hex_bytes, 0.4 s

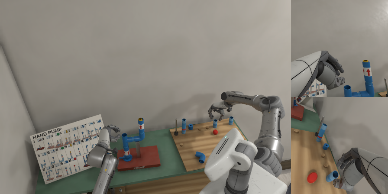R 411 1204 1389, 1 100 0, -80 0 60, 39, tips 14 23 134, 26 78 135, 7 78 135, -11 43 71. L -208 1001 1062, 46 59 66, 28 61 -74, 12, tips 16 -37 134, 26 -64 135, 6 -65 135, -11 -44 71. Base. Camera 1300, -3 58 81, 100 6 0

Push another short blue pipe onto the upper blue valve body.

80F8098817EC814800A05800800800800800800800800800800800800800800800800800800E22800800800800800800800800800800800800800800800
